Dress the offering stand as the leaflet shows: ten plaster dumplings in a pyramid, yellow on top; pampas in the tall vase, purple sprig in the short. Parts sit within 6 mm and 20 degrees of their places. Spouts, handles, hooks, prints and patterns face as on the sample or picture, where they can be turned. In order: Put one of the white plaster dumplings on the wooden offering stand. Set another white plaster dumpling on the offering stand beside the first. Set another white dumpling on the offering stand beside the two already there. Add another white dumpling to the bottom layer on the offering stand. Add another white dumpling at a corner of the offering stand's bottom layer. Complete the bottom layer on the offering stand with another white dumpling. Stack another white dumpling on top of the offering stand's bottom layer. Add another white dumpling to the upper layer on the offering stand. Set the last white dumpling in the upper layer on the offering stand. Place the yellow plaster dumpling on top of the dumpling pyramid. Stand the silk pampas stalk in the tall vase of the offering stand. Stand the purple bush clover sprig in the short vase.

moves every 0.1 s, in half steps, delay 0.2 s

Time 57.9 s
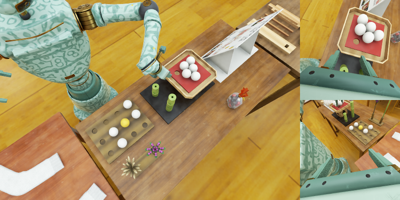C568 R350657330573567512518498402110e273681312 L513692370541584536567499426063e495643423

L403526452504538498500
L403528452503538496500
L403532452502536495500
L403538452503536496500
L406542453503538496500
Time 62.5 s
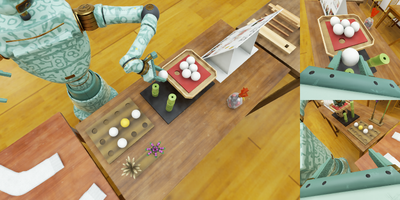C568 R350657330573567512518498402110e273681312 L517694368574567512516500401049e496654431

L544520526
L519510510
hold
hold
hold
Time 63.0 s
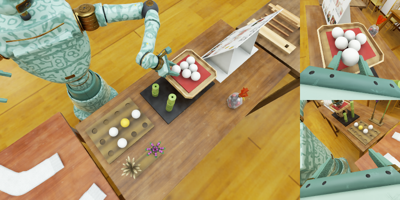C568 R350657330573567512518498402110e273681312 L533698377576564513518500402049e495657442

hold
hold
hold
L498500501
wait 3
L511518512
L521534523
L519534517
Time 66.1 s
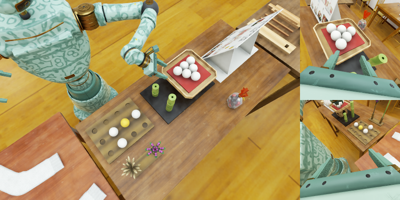C568 R350657330573567512518498402110e273681312 L515691368577564497496500400063e496655439

L425524441501538502500
L425530441500540500500e500504459
L425536443500538500500
L428540443500538500500
L432548446498538501500
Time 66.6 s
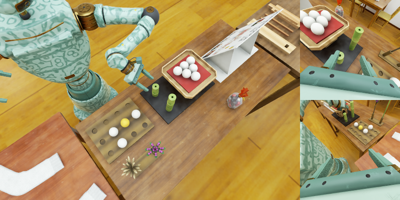C568 R350657330573567512518498402110e273681312 L494696352570564470461500408063e496656428

L436556449498538501500
L443566449500538500500
L454574452500534500500
L474574460500522500500
L490564469498512501500
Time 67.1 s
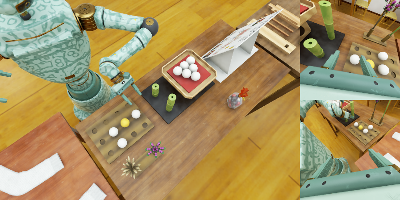C568 R350657330573567512518498402110e273681312 L476710337556564448432500427063e495663417

L499538485
L501514497
hold
hold
hold
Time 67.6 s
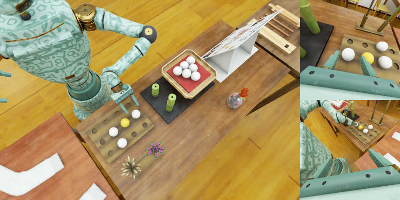C568 R350657330573567512518498402110e273681312 L472723330550564441424500435063e494670413

hold
L503498501
L503496501
hold
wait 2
L510526490
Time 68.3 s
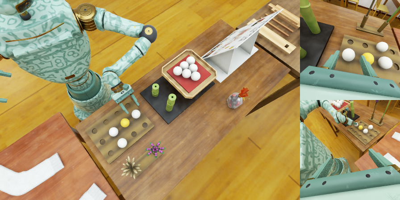C568 R350657330573567512518498402110e273681312 L473723330550564441424500435063e494669413

L518550479
L518552479e494510485
L512538484e495504487
L508524489e496508493
L504516495
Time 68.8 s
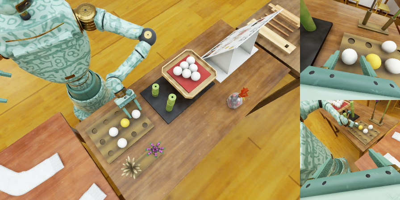C568 R350657330573567512518498402110e273681312 L476732326550564442424500435063e493672411

hold
hold
L500498500
hold
L500500500500500500482
hold
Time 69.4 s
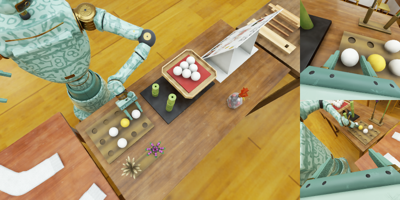C568 R350657330573567512518498402110e273681312 L477735325550564441424500435063e492673410

hold
L498498501
L498494501
L500474500
L502452504
L510434515
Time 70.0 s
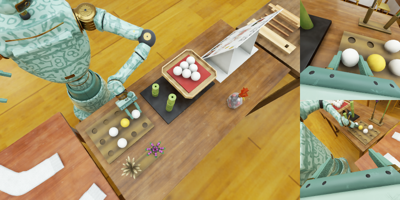C568 R350657330573567512518498402110e273681312 L477735325550564441424500435049e492673410

L522422527
L536420542
L548422551502500499500
L555428559
L560434563
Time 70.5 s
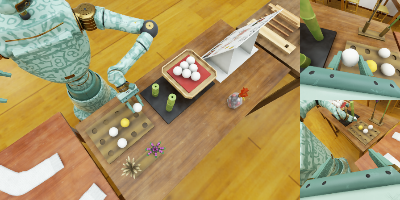C568 R350657330573567512518498402110e273681312 L482717330549564441424500435049e495665420

L565440565
L568444566500500500500
L569452567
L571456568
L574460569
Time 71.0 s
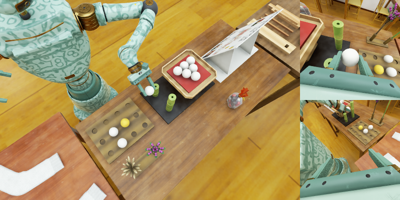C568 R350657330573567512518498402110e273681312 L498700347549564442424500436049e494658448

L576464568
L577472570e466508564
L577478570e466512555
L579484569e471512543
L578490564
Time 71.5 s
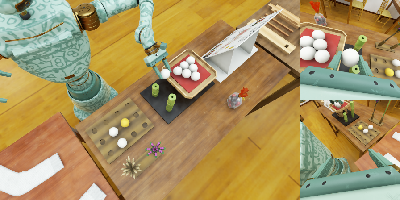C568 R350657330573567512518498402110e273681312 L517690364549564441424500435049e485658470

L571498548502500499500
L563504532
L536504517
hold
hold
